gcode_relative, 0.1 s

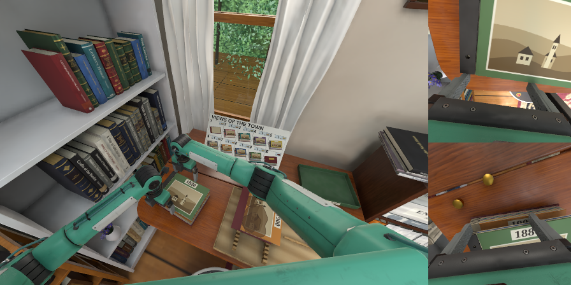R 611 105 70, -8 2 -100, -56 -83 3, 110. L 462 207 70, -4 -1 -100, -56 -83 3, 110. Base. Head -6 45. Camera 138 21 775, 70 -9 -71, -10 -99 2

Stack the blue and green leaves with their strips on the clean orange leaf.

G4 P0
